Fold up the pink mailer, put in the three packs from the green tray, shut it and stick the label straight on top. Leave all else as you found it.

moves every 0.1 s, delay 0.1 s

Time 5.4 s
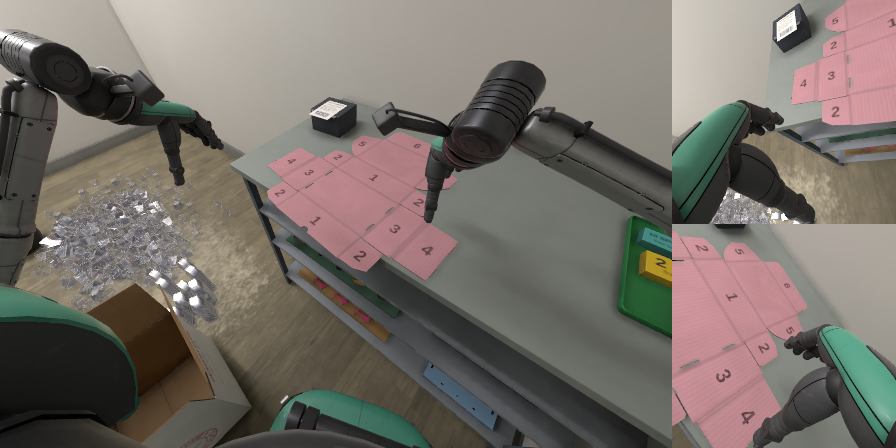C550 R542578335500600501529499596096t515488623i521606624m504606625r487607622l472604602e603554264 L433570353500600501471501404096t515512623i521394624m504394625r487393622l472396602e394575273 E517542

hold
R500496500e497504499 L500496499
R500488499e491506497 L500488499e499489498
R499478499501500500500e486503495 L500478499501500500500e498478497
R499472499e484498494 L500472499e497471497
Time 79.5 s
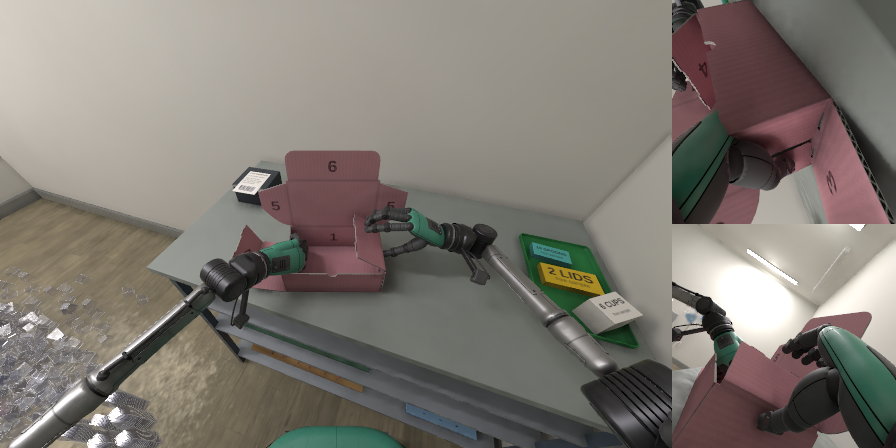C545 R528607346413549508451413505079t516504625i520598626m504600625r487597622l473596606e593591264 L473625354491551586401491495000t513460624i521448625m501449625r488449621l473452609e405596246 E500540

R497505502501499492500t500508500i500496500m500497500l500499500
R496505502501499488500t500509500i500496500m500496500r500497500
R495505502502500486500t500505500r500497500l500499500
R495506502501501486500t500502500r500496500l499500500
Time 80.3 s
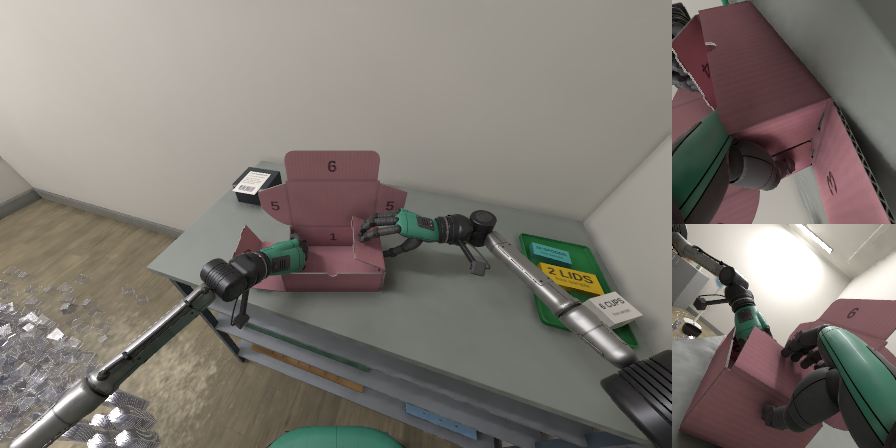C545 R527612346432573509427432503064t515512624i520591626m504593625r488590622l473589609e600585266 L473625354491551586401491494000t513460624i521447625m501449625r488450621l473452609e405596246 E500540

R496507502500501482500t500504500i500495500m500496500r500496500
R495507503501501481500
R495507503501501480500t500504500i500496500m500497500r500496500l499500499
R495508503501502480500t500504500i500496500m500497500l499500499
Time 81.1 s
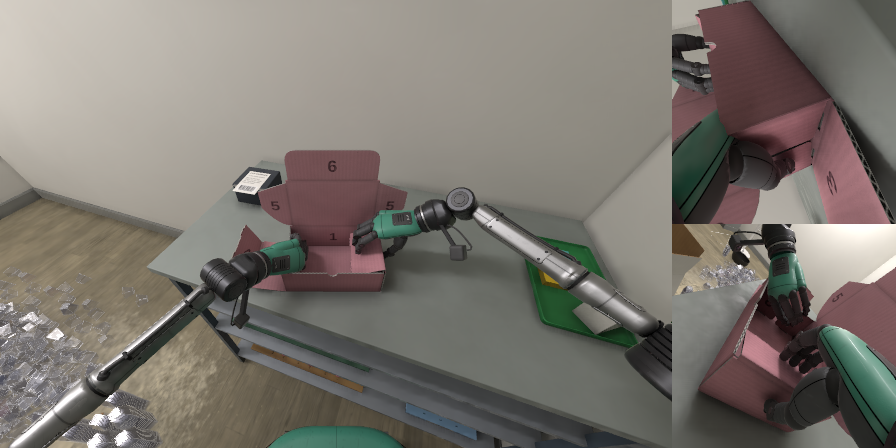C545 R526618348479597513403478506049t516520624i521584625m504585625r488582622l473581611e602575274 L473625354491551586401491494000t513460624i521447625m501449625r488450621l473452609e405596246 E500540

R499510503502502486500t500504500m500497500r500496500l499499499
R500510504503502489500t500504500i500497500m500497500l500498500
R501510503503502490500t500504500i500497500m500497500r500497500l500498500
R500509503503501491500i500496500m500497500r500497500l500497500
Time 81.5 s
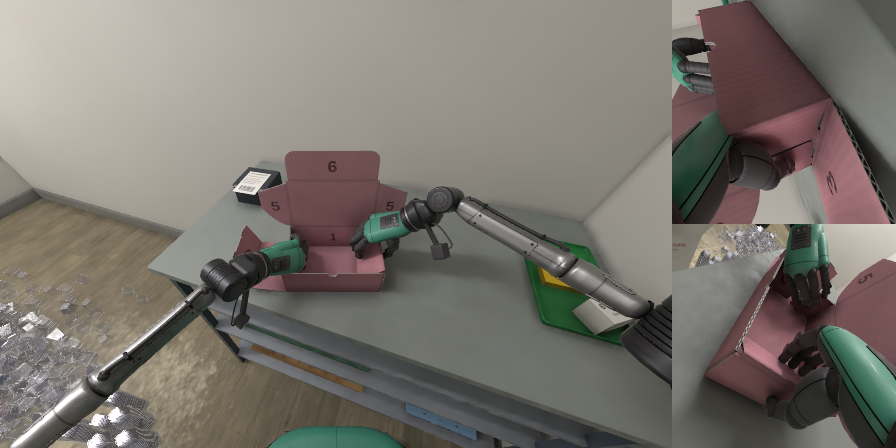C545 R526622349496599515400495508042t516523624i521580625m504581625r488578622l472580609e602573276 L473625354491551586401491494000t513460624i521447625m501449625r488450621l473452609e405596246 E500540

R501508503502501492500t500504500i500496500m500497500r500497500l500497500
R501508503502501493500i500496500m500497500r500497500l500497500
R502508503502501494500t500504499i500496499m500497499r500497500l500497500
R502507503502501495500t500503499i500496499m500497499r500497500l500497500
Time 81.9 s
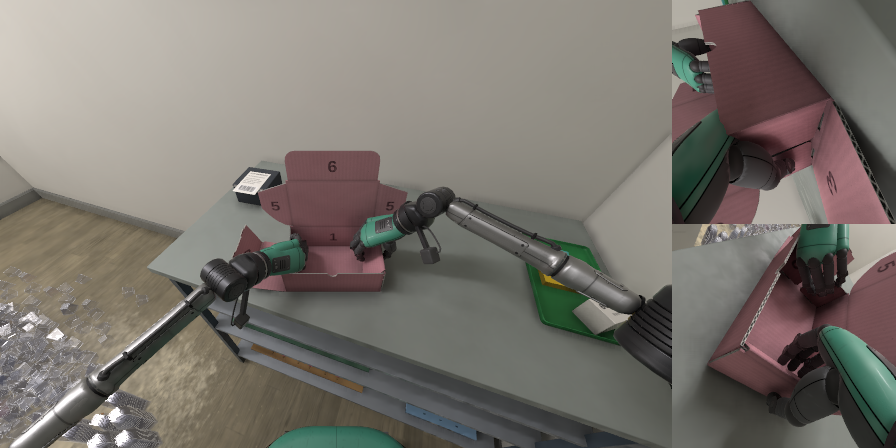C545 R527625350508598519401506510035t516527624i521577625m504578625r488574622l472576609e601573278 L474625354491551586401491494000t513460624i521447625m501449625r488450621l473452609e405596246 E500540

R503505502i500496500r500499500
R504505502501500499500t500502500m500498500r500499500
R504505502501500500500r500499500
R504505502501500499500
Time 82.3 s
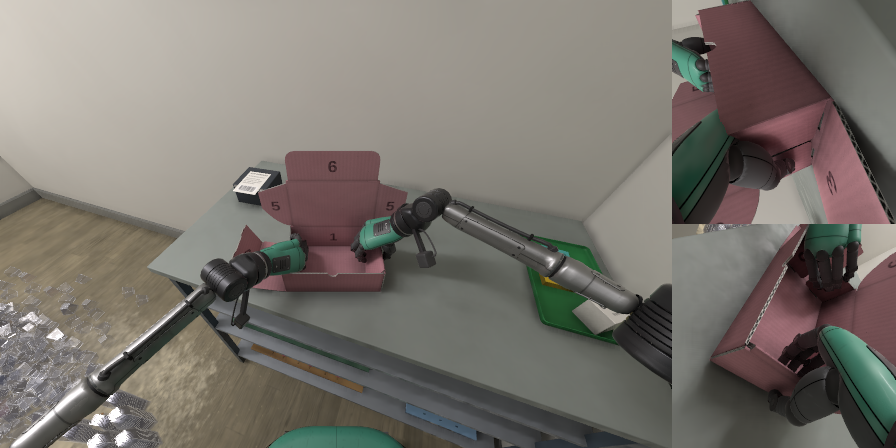C545 R528626350512597521401510511030t516530623i521574625m504575625r488573622l472573609e601573278 L474625354490551585401491494000t513460624i521447625m501449625r488450621l473452609e405596246 E500540

R504504501501500499500
R504504501501501499500
R504504502
hold
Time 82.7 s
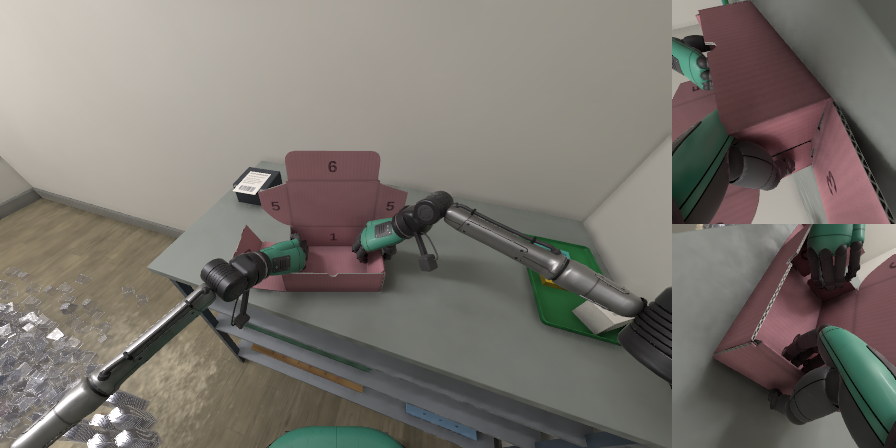C545 R528626350512596523401510511029t516531623i521574625m504575625r488573622l472573609e602573277 L474625354490551585401491494000t513460624i521447625m501449625r488450621l473452609e405596246 E500540

R503503502
R503502501504499501500
R504502500511496503500
R504502500516494504500t500502500i500496500m500498500l500498500
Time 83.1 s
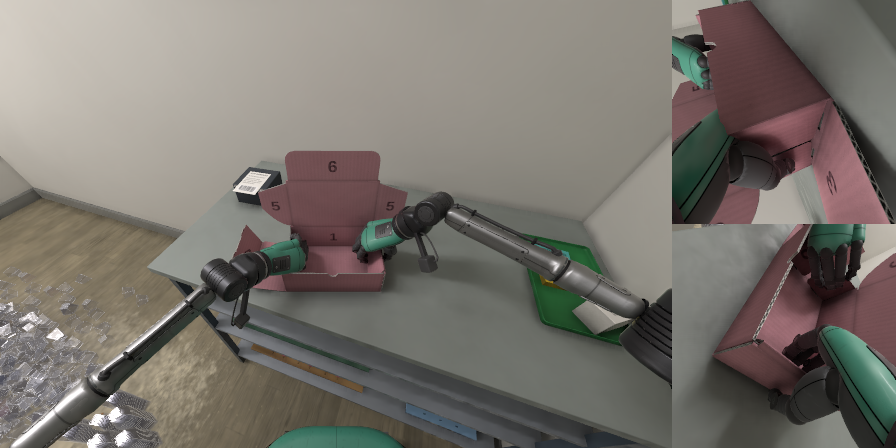C545 R528626350512596525401509511029t516531623i521574625m504575625r488573622l472573609e602573276 L474625354491551585401491494000t513460624i521447625m501449625r488450621l473452609e405596246 E500540

R504502499518493505500i500496499
R503501499519492505500r500498499
R503501500519492505500t500503499i499494499m500497500l500498500
R503501500519493505500t500503499i499493499
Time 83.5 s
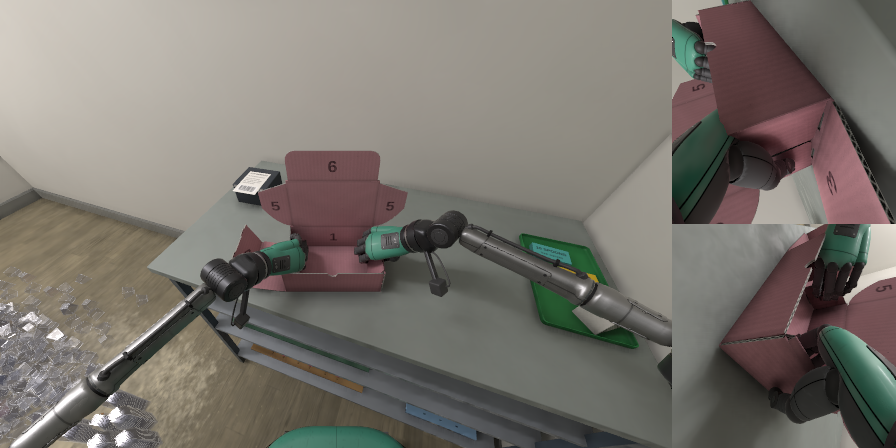C545 R529626350501586551400501501027t516533623i521575625m504574625r488571621l472571609e610574267 L474625354491551586401491494000t513460624i521447625m501449625r488450621l473452609e405596246 E500540

R503501500519493506500t500504499i499492499m500497500
R503501500515494505500t500504499i500492499m500497499
R503501501508497502500t500505499i500491499l500499500
R503502502503499500500t500507498m500498499
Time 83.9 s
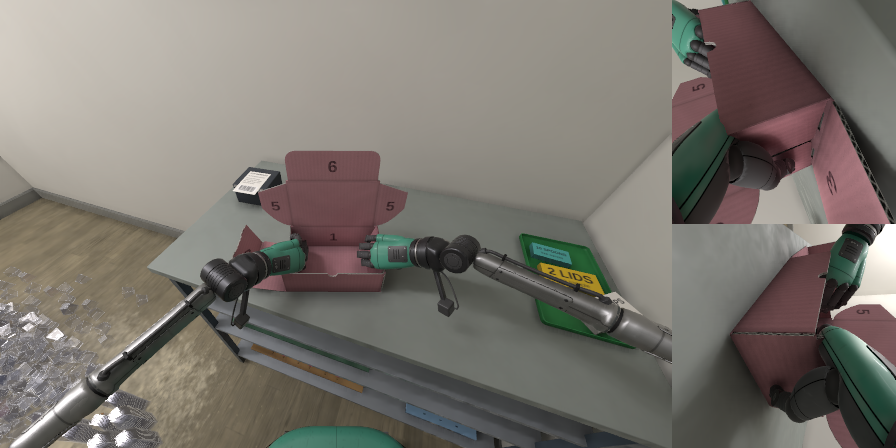C545 R529625350491573568400495493022t516535622i521573625m504571625r488571621l472570609e613573261 L474625354491551586401491494000t513460624i521447625m501449625r488450621l473452609e405596246 E500540

Rt500508498i500491499m500498500r500499500
Rt500509497i499490498m500497500l500499500
R502503501t500510497i499489498
R501504501t500511496i499488497m500496499r500499500l500498500
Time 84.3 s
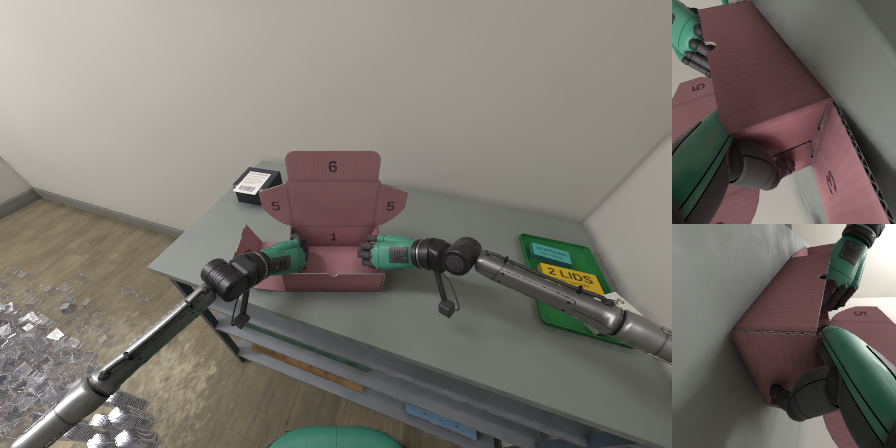C545 R529625350492573568400495493019t517537622i521572626m504569625r488570621l472569609e613573261 L474625354491551585401491494000t513460624i521447625m501449625r488449621l473452609e406596246 E500540

R501506501t500512496r500499500
R501508501t500510497i500490498
R500510501t499506498i500493499m500499500
R500512501t499503499i500494499
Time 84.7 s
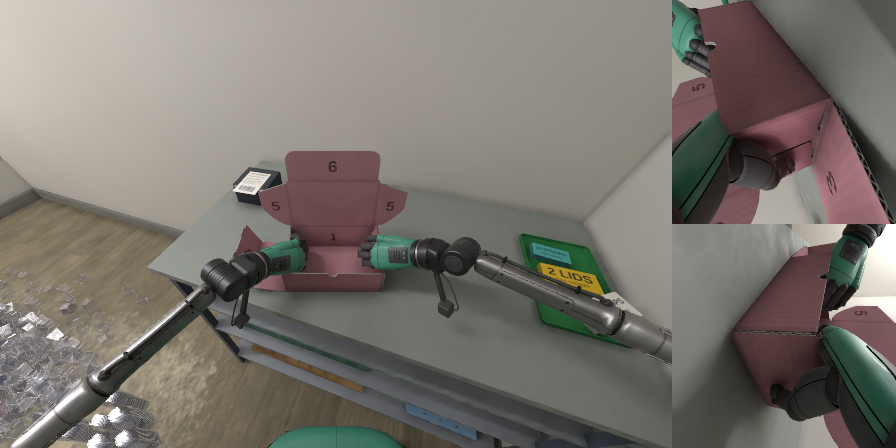C545 R529626350492573568400495493017t516537622i521571625m504568624r488569621l472567609e613574262 L474625354491551586401491494000t513460624i521447625m501449625r488449621l473452609e405596246 E500540

R500514501t499502500i499496500m500501501
R500516501t500501500m500501500
R500518501t500501500r500501500
R500518501i500498499
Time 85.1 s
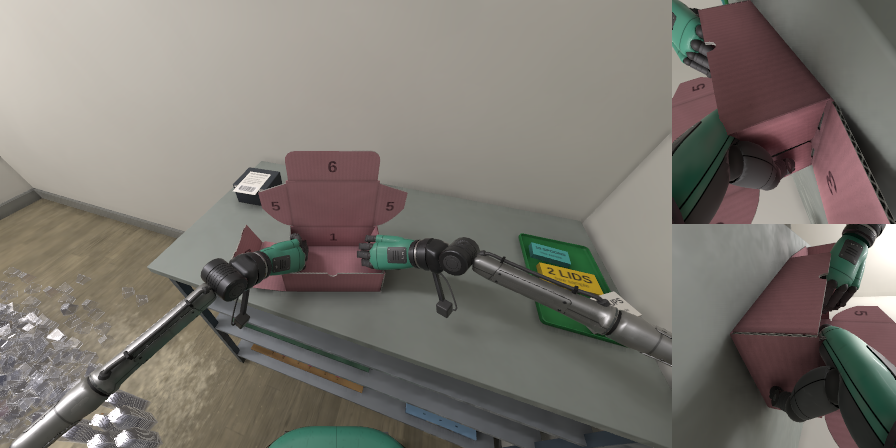C545 R528626351491573568400495493020t515534623i521569625m504568625r488569621l472567609e612574262 L473625355490551586401491494000t513460624i521447625m501449625r488449621l473452609e405596247 E500540

Rt500502499
Rt501502500
hold
Rt501502500
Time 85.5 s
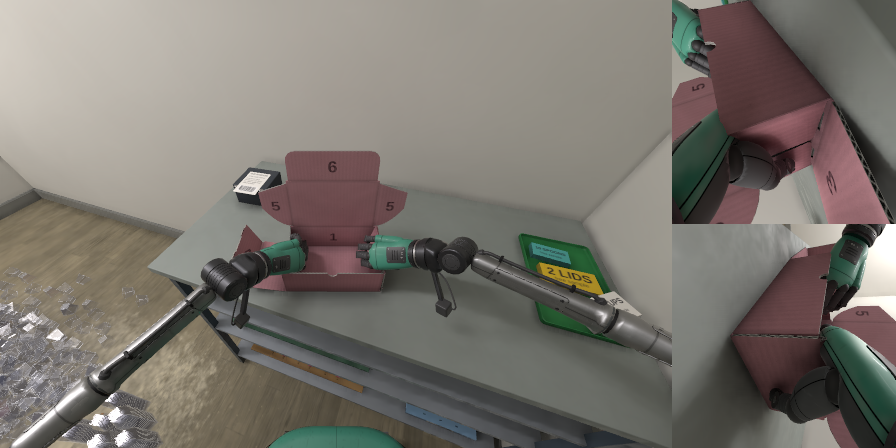C545 R528627351491574567400494493022t514531624i521568625m504569624r488570621l472567609e612574263 L473625355490551586401491494000t513460624i521447625m501449625r488449621l473452609e405596247 E500540

Rt501504499
R501512501t502516495i500493499m500497500r500499500
R501508501t504529488i500486496m500493498r500497500
R500504501t505533485i500483495m500492498
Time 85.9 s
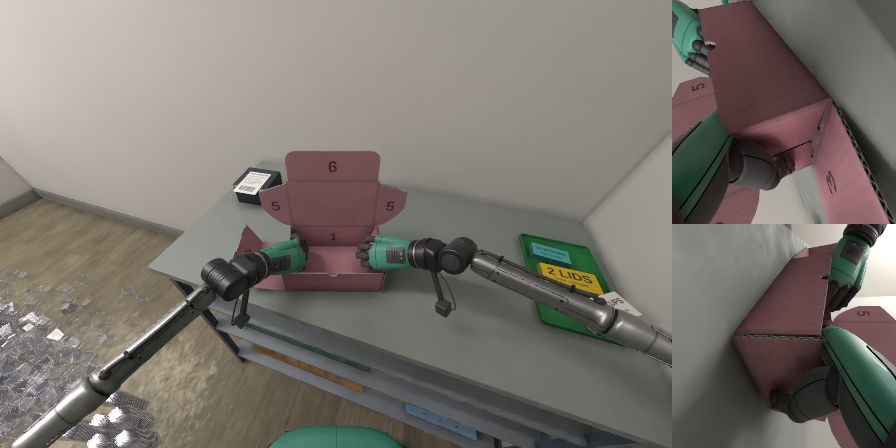C545 R528627350492574567400495493019t515532624i521566625m504567624r488569621l472567609e612574263 L474625354490551585401491494000t513460624i521447625m501449625r488450621l473452609e405596247 E500540

R499500501t505534484i500485495m500493498r500497499l500498500
R498499501t504534483m500495499r500496499l500497500
Rt504535482m500496499l500496500
Rt503535481i499490496m500496499l501497500
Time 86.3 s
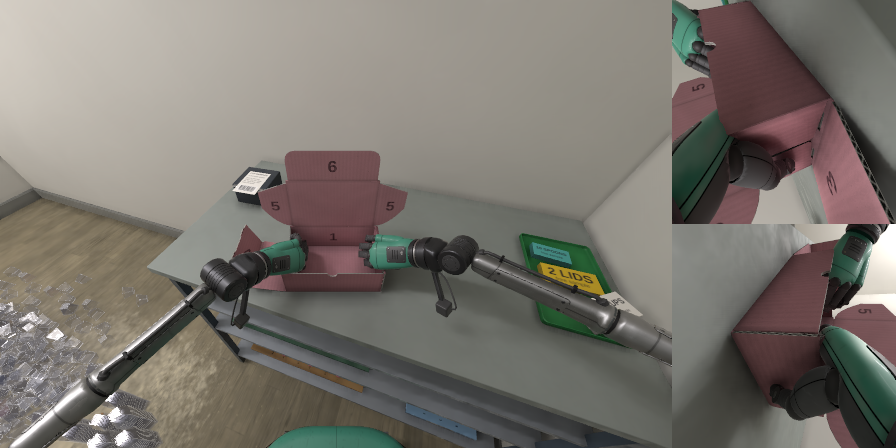C545 R529626351494574567400497495005t517538623i521557622m504559622r488565620l472565609e612574262 L473625354491551586401491494000t513460624i521447625m501449625r488450621l473452609e405596246 E500540

Rt503535481i499489496r500498500l501497500
Rt503535481i499488496m500497499
hold
Rr500498500
Rt503536480
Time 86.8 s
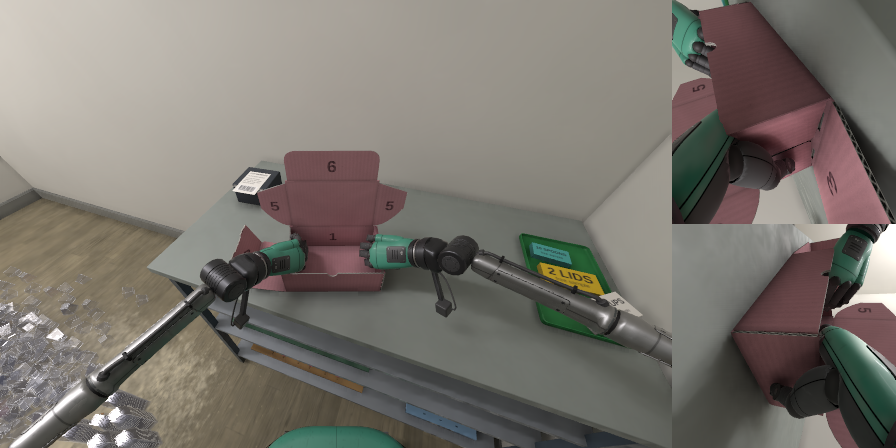C545 R529626351494573568400497495004t516538623i521557623m504557622r488561620l473562609e612574262 L473625354491551586401491494000t513460624i521447625m501449625r488450621l473452609e405596246 E500540

hold
R496501499t502531485i499492497m500498500
R496503499t500524489i499495498m501500500
R497505499t499520492i499498500m500501501r500501501
R497507499t499517493i500499500m500502501
R498509499t498515494i500501500m500502501
R498511499t498514495m500502501
